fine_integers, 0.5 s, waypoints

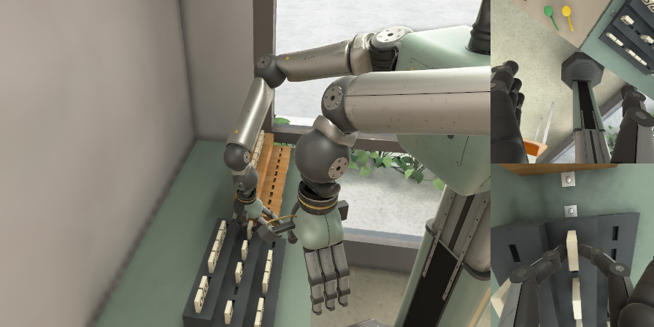R 431 -332 868, -8 -13 -99, -87 49 1, 9, tips 0 -14 145, 23 102 129, 0 13 147, -23 103 129. L 478 164 1250, 0 0 -100, 0 -100 0, 126, tips 0 76 145, 23 -74 147, 0 -74 147, -23 -74 147. Base. Camera 712 567 1796, -24 -78 -58, -95 31 -2
43075,-33186,86790,15231,-25954,1063,942,0,-1363,14524,2303,10216,12937,0,1349,14732,-2303,10256,12913,47758,16442,125024,-31407,0,30,12610,0,7575,14486,2303,-7408,14653,0,-7409,14653,-2303,-7408,14653,0,0,0

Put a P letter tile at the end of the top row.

43003,-33613,90561,15230,-25952,1066,0,0,52,13811,2303,9106,13830,0,-941,13531,-2303,9103,13825,47782,16413,125016,-31415,10,14,12610,0,7576,14485,2303,-7409,14653,0,-7409,14653,-2303,-7409,14653,-3,-12,-2
